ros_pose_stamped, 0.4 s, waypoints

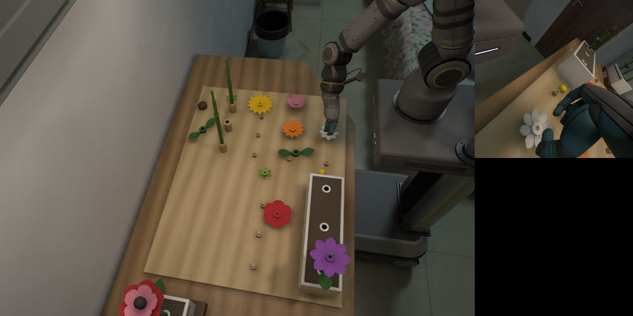R 311 95 55, 0 0 -100, 0 100 0, 13, tips 14 21 90, 14 58 92, 6 37 62. Base. Camera 415 735 878, 16 -51 -85, -98 -18 -7
pose: {position: {x: 0.3113, y: 0.0946, z: 0.0548}, orientation: {x: 0.002, y: 1.000, z: 0.001, w: 0.000}}
gripper: {position: 0.0133}
thumb: {thumb_x: 0.0138, thumb_y: 0.0212, thumb_z: 0.0904}
index: {index_x: 0.0142, index_y: 0.0576, index_z: 0.0921}
middle: {middle_x: 0.0056, middle_y: 0.0365, middle_z: 0.0624}
base: {forward: 0.0000, left: 0.0000, turn_left: 0.000}

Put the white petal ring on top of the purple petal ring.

pose: {position: {x: 0.3113, y: 0.0946, z: 0.0268}, orientation: {x: 0.002, y: 1.000, z: 0.001, w: 0.001}}
gripper: {position: 0.0135}
index: {index_x: 0.0142, index_y: 0.0577, index_z: 0.0920}
middle: {middle_x: 0.0056, middle_y: 0.0366, middle_z: 0.0625}
base: {forward: 0.0000, left: -0.0002, turn_left: 0.000}
